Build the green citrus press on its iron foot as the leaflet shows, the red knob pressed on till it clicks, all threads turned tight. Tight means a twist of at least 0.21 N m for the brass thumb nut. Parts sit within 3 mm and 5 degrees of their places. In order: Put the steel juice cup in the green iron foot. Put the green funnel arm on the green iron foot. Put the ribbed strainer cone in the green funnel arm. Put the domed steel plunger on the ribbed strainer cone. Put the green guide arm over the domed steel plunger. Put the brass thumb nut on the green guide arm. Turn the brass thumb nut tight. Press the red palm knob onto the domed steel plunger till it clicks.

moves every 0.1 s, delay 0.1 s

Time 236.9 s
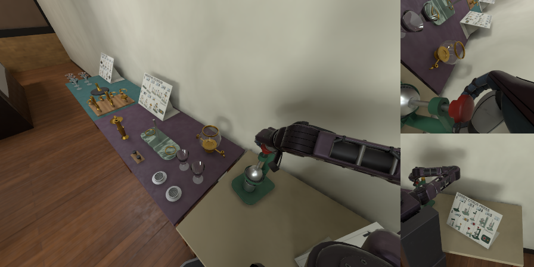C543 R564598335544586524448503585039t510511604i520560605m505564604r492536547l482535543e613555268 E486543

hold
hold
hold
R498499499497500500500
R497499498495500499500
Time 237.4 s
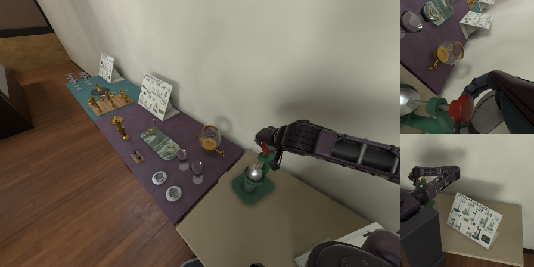C543 R564598335544586524448503585039t509511604i521560605m505564605r492536547l482535543e613555268 E486543

R497500499496500499500
hold
R498501498t501527493
R498501498
hold
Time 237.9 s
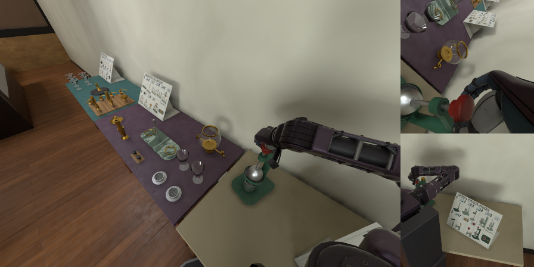C543 R564598335545587520448507585038t510512604i521560605m505564605r492536547l482535543e612556270 E486543

R498500499
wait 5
Rt500527493
hold
Rt500523495i498491498m501487497
Rt500510499i499496499m500494499
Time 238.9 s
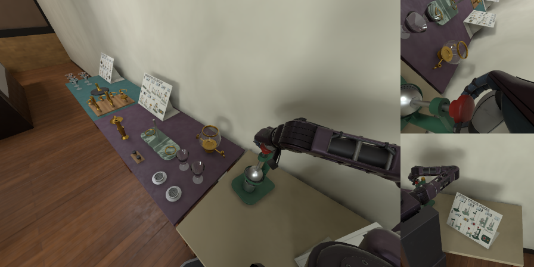C543 R564599335545587520448507585038t509512604i520560605m505564605r492536547l482535543e612556270 E486543

R499498498t501499500i500501500m500501500
Rt501497500i500503500m500503500
R499497499t500496500i500504500m500504500
R499492500t501488499i500516499m500514500r500499503l500500502
R499485500t502485500i499522499m500518500l500499502
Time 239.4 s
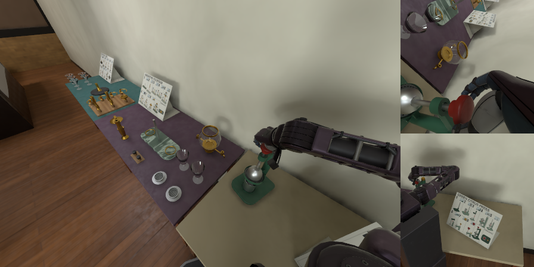C543 R564598335545587520448508585045t509508604i521564605m504568605r492536547l482535543e613556270 E486543

R499473500t503489500i499522498m501513500r500498506l500498505
R499465500i499508500l500499503
R498469500i500499500r500500503e499495503
R499479500i500496501r500500502l501500501e499496502
R498486500r500500502l501500501e499497500
